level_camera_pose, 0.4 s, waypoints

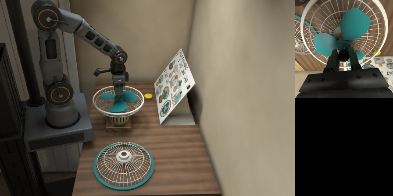R -107 688 1066, 0 100 0, -21 0 98, 29. Base. Camera 901, 3 56 83, 100 -5 0
R473672517500600500479500598029 B500500500

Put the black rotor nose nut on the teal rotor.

R473674517500600500479500598022
